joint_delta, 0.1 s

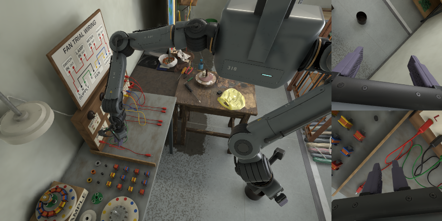R joints 63 77 -103 91 -44 -17 -54, 383 -559 134, 14 -16 -98, -43 -90 8, 24. L joints 120 -5 -139 89 -75 41 123, 457 152 387, -22 48 -85, 67 71 22, 94. Torso joints 607. Camera 771 -65 1040, -59 -28 -76, -39 92 -4

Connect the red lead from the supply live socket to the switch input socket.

R489517495498547604327500
